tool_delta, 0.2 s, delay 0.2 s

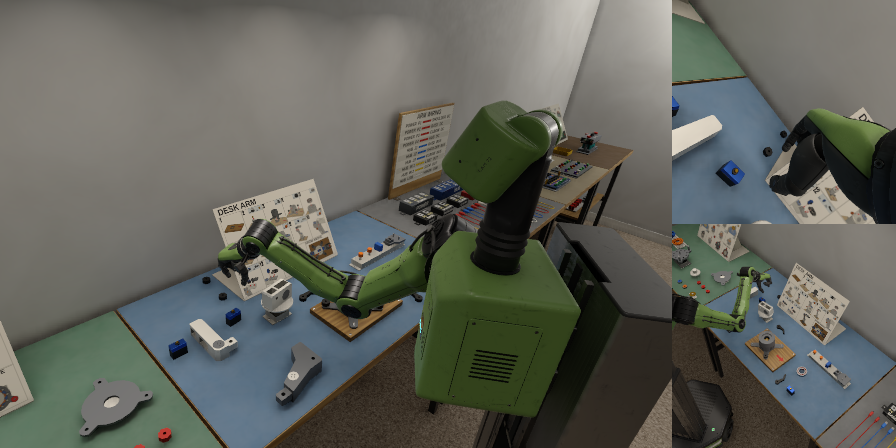R -241 686 952, 5 97 22, -86 -7 51, 26, tips 15 19 124, 15 75 125, 6 44 74, -10 40 66. Base. Camera 826, 3 46 89, 100 -6 0

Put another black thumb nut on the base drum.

R493569550507501500499t500500500m500499500r500500500 B500500500
